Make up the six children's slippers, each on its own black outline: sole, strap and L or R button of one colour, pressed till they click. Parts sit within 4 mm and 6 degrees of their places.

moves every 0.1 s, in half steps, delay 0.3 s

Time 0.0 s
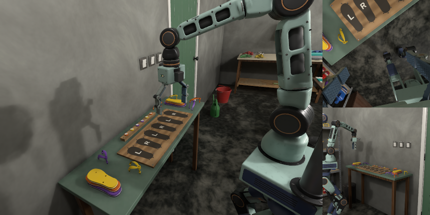C526 R505578409499600501576500565138e587489385

hold
B502498502
B508494506
B515489512
B523484518
B530479523
B536475528
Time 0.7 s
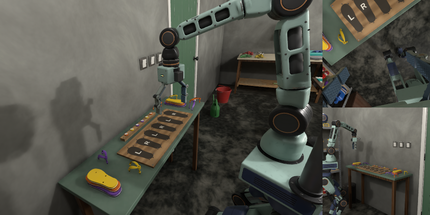C526 R504578411499600501575500566138e587489387

B541471533
B544469535
B547467537
B548467537
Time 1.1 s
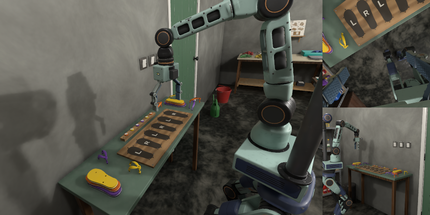C526 R499578420499600501570500572138e584489400

B549466538
B547467537
B544469535
B540472532
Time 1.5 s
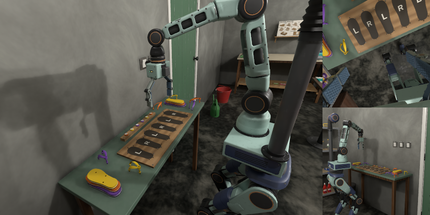C526 R489578434499600501560500580138e574489427

B536475528
B530479524
B523484518
B516489513
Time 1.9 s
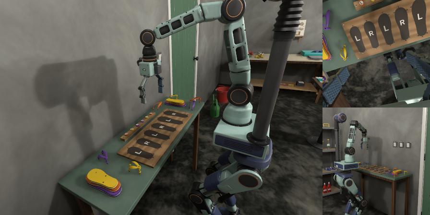C526 R481578442499600500552500585138e568489442

B508494507
hold
hold
hold
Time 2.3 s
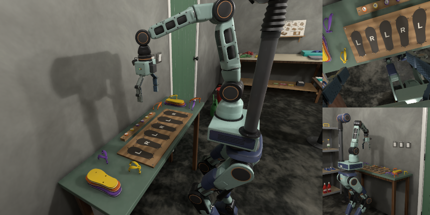C526 R476579447499600500548500588138e562489452

hold
hold
R492510487500500500460
R481522470500500500460
R464540445500500500460
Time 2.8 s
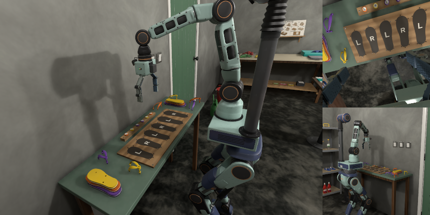C526 R476578447499600500548500588138e562489453

R452552424500498500460
R444562411500498500460
R441566406500500500460
R440566408499500502472
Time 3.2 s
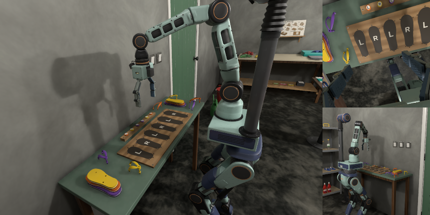C526 R472583440499600500548500588118e555490454

R440566408499498502500
R439568405
R438568403
R439568405
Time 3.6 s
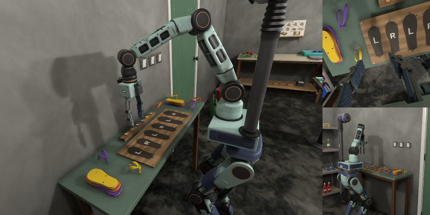C526 R457599418500600501547500588061e530503450

R439568407499498502500
R440568410
R443570413
R450572424
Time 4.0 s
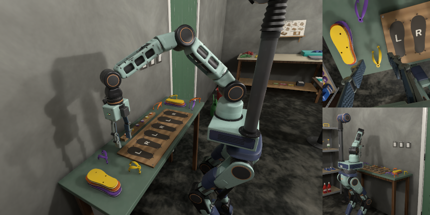C526 R444614397501600501546499589061e513520437

R459572440
R474560464
R486544485
R494520498
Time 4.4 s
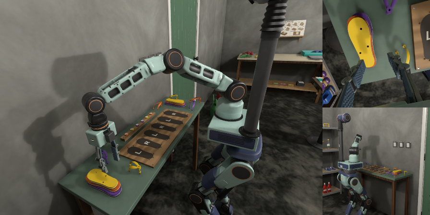C526 R433628381501600501546499589061e504537425

R497506501
hold
hold
R500508500
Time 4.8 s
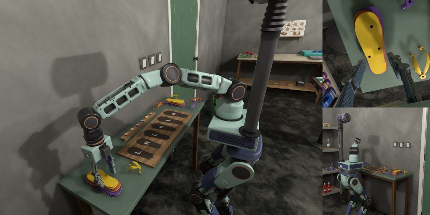C526 R430638375500600500546500589061e502546420

R501516498
R501520498
R501518498500500500466
R501510498
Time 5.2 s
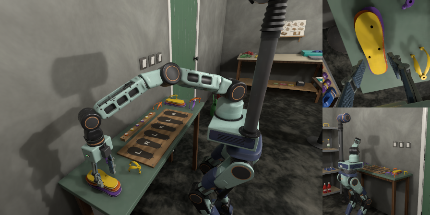C526 R429638376500600500546500589061e501547420

R501504498
hold
hold
hold
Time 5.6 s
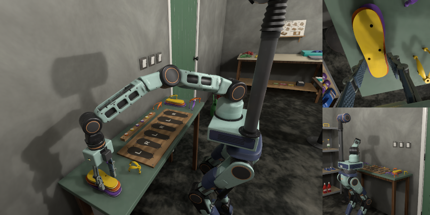C526 R430642375500600500546500589047e501548420

hold
hold
hold
hold
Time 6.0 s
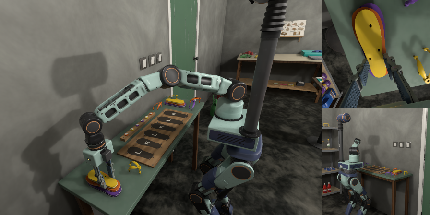C526 R430642375500600500546500589037e501548420

R502484501e499494510
R506468506500500500495e503478516
R521456530
R541452554
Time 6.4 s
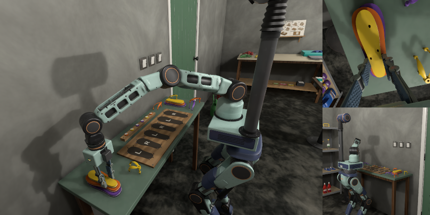C526 R430642375500600500546500589032e501548420

R558464579
R570484591499502496500
R575500595501502496500
R575504595
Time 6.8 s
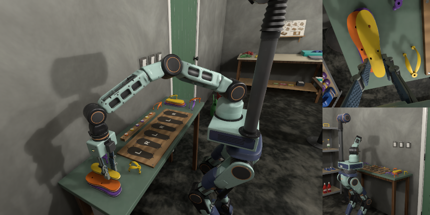C526 R434634381499600500546500589032e504536427

R573508595
R571514590501502496500e539456553
R562524578
R552534564
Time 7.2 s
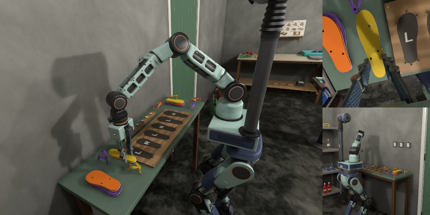C526 R450632402499600500547500588031e514518442

R531536540
R513534517
R503520503
hold
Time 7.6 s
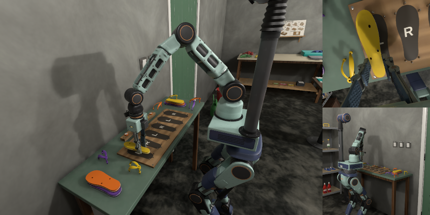C526 R464637419500600500547499588031e521510451

hold
hold
R497510501
R499518502
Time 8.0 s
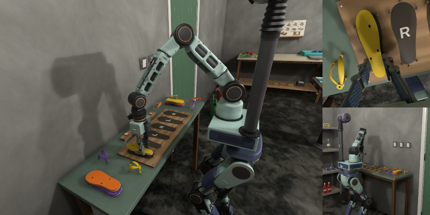C526 R466642421501600501547499588031e520511451

R500520500
R500518500500500500526
R500512500
hold
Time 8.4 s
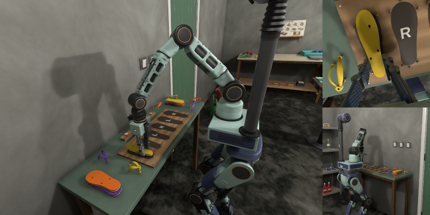C526 R466644422501600501547499588031e519512451

hold
hold
hold
hold
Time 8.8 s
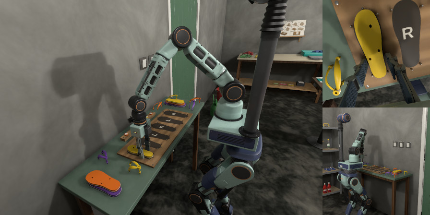C526 R466647421501600501547499588056e518514451

hold
R498480499
R497460497
R488442485
R476438466500500500509
R454458438
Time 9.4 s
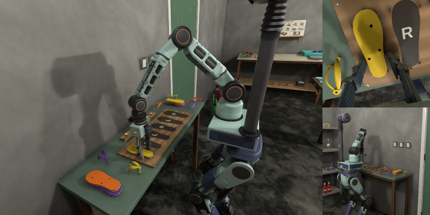C526 R465645421501600501547499588058e518513451

R435484412
R423500398500500500500
R420502395499500502500e445570443
R419500390
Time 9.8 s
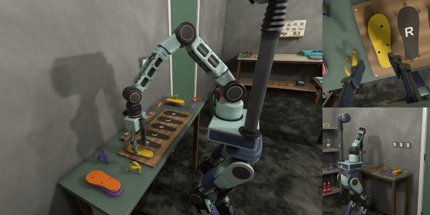C526 R460633414501600501547499588067e520511448

R420504393
R432516407
R449528432499500504500
R470538464
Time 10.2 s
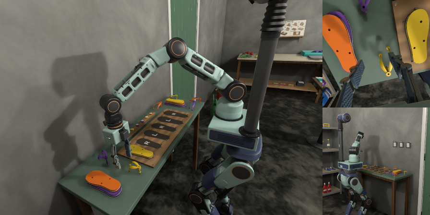C526 R443633391501600501548499588067e508527435

R487540487
R497526497
R498508499
hold
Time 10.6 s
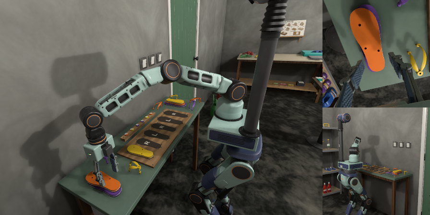C526 R431638376501600501548499588067e502545421

hold
R500510500
R500518500
R500522500
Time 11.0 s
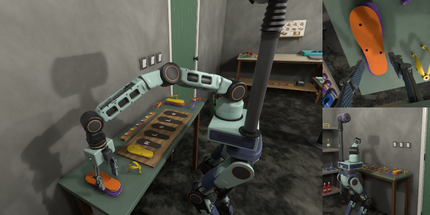C526 R431641375500600500548500588067e501546421

R500518500500500500464
R500510500
R500504500
hold
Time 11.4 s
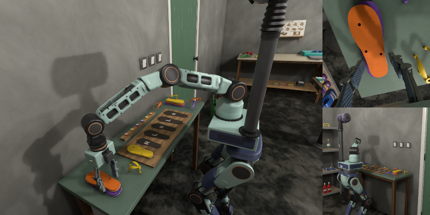C526 R431644375500600500548500588067e501548421

hold
hold
hold
R499486502
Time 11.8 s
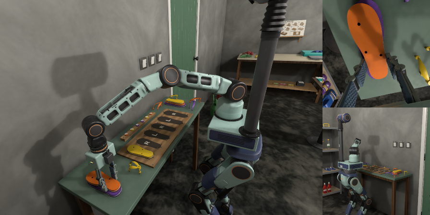C526 R431646375500600500548500588048e501548421

R503466505
R516442527
R533432551
R550446578498500499495e532404574
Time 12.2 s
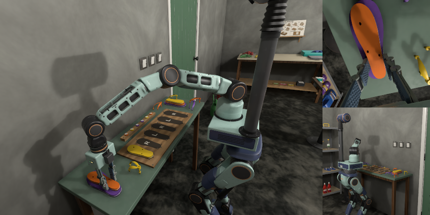C526 R431645375500600500548500588036e501548421

R561470595e537410582
R566488605501502498500e543422574
R568496605
R570500606
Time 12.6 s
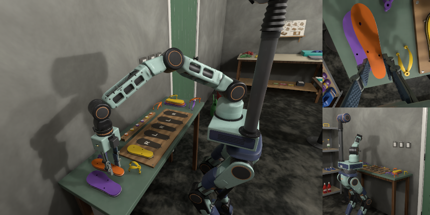C526 R438632386499600500548501588035e506531431

R568500605
R568498603
R568498605501502498500
R568500605
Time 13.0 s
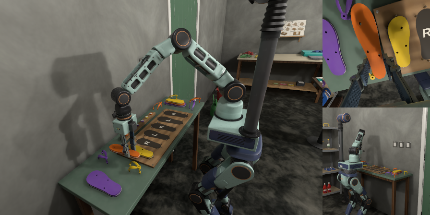C526 R455631412499600500548501588035e520511450

R568500605e555468548
R568498605
R568498605
R568500605498500499500
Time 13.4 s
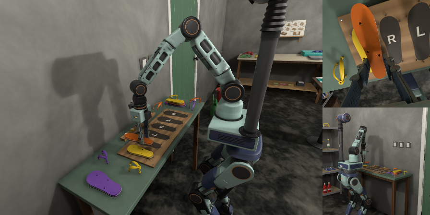C526 R468631433499600499549501587035e530504457

R568502605
R565504602501502498500
R562512597
R553528581
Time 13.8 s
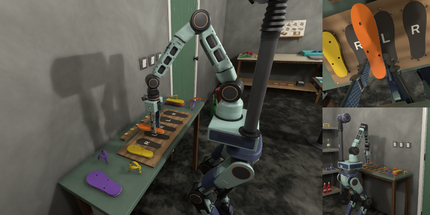C526 R485631459499600498549502587035e546496468

R541544565
R525546538
R510538514
R501522503
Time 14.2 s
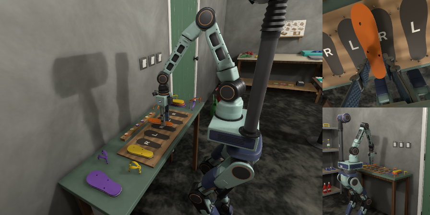C526 R497634477500600498550502587035e551496473

hold
hold
hold
hold
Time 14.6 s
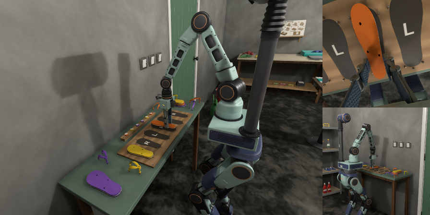C526 R500643482500600499550501587035e547499477

hold
R500508500499500502500
R499516502499500504500
R499518502
R500516500500500500527
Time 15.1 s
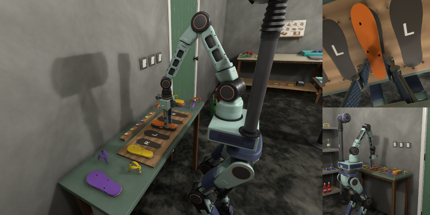C526 R500643482500600499550501587035e547499477

R500510500
hold
hold
hold
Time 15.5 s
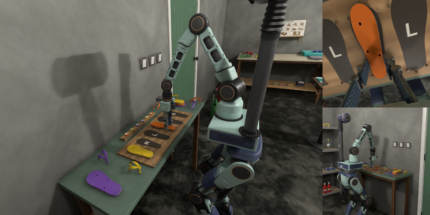C526 R500646483499600499550502587042e545501479

hold
hold
hold
R502482501500502500500
R503464505500506500500
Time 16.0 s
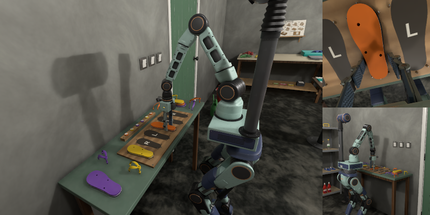C526 R500647483499600499550502587062e545501479

R503456528500524500500
R502456556500548500500
R506466582500572500500e527492509
R510482601501588498500
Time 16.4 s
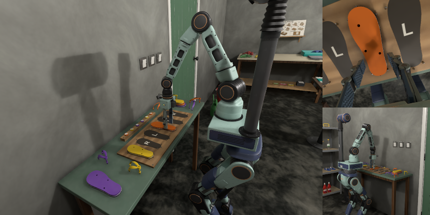C526 R501641484499600499553502585062e548499477

R513490612501596498500
R511492611501598498500
R511494609501596498500
R511494611503598499500
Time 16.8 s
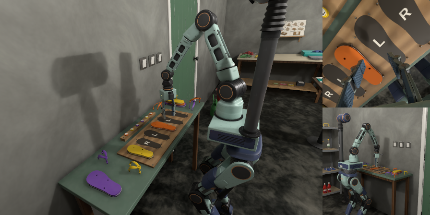C526 R503635506498600500595502532062e553497480

R511494611503598499500
R511492609503596499500e485526533
R511494609503596499500
R511494609503596499500
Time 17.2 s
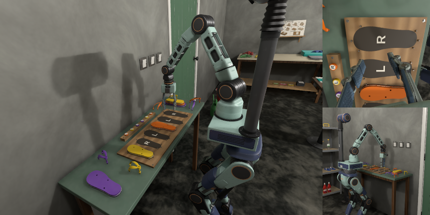C526 R505633528499600500594501467062e551500485

R509492611501596498500
R511494611500596500500
R513494612502598501500
R511498609503596499500
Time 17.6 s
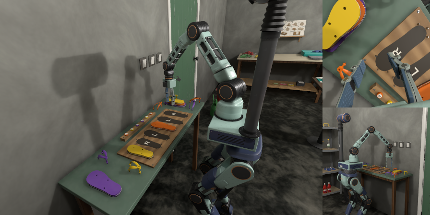C526 R508632552500600500548500412062e546507493

R508510596503584499500
R507526578503570499500
R505534546502542501500e495542532
R502534518502516501500
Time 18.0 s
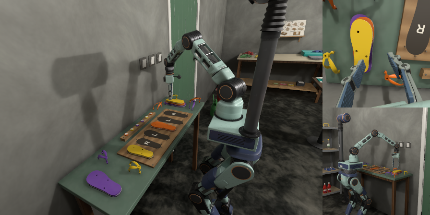C526 R511631576500600499477499403062e540519503

R501520504
hold
R498500499502500501500
hold
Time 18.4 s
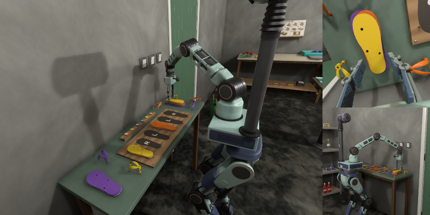C526 R512638585500600499451499413062e538531511

R500502500
R502508501
R502516501
R502520501500498500500
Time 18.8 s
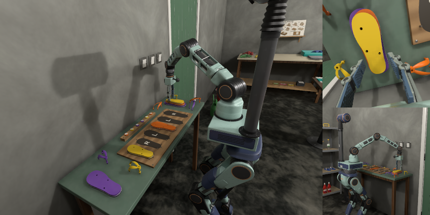C526 R511638585500600500451500413062e538530510

R502520501500498500465
R500514500
hold
R500500500
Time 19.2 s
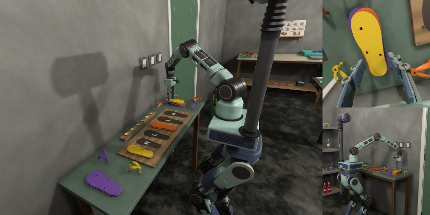C526 R512641585500600500452500412062e537531511

hold
hold
hold
R499484497500498500500
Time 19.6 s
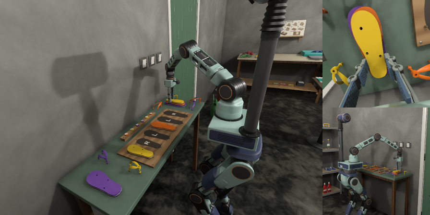C526 R512643585500600500452500412041e537532512

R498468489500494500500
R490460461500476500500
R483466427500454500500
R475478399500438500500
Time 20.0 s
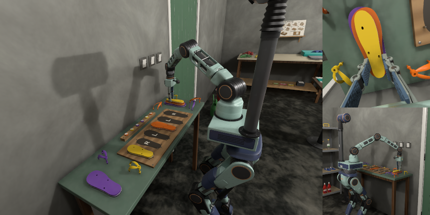C526 R512640585500600500453500412032e537532511

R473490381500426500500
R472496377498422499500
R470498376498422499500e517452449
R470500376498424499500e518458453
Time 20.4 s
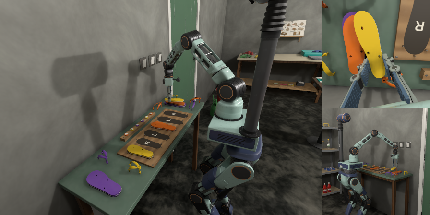C526 R507634567500600501489501401034e539519501

R470500376498424499500e514464454
R470500376498422499500e511468455
R470500376498422499500e510474459
R472500378498424499500
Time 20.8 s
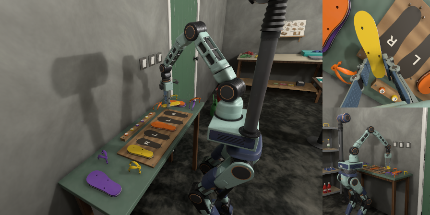C526 R501634540500600501547501412033e542507489

R470500376498424499500
R472498378498424499500
R470500376497422501500
R470500376497424501500
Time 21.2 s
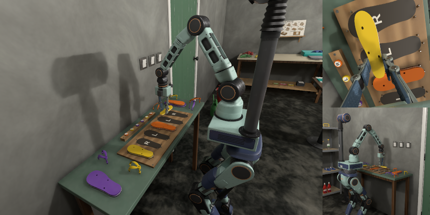C526 R493634509499600501592501460031e544500477

R470500376498424499500
R470500378500422500500
R472500378497424501500
R472502378497424501500e480506485
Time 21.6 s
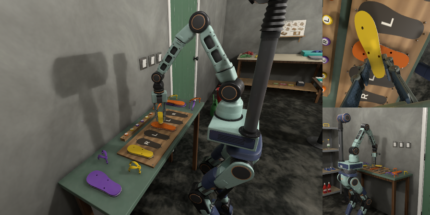C526 R487634484499600501599501512031e544498471

R472506385497426501500
R475518394497434501500
R480530415498448499500
R488536449497470501500
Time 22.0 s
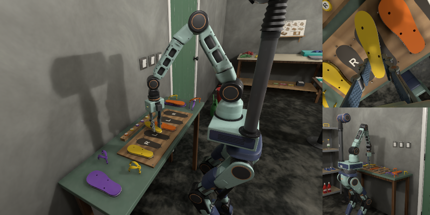C526 R480635454498600500570501571031e538499464

R494534479499488502500
R501520496
R500506500
R499500502
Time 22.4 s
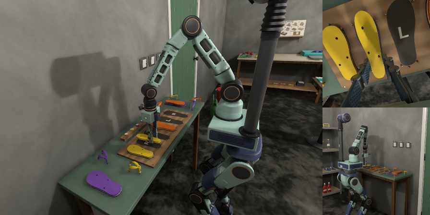C526 R476641442499600499550502587031e531503461

hold
hold
R502508501501500504500
R500516500501500509500
R500520500
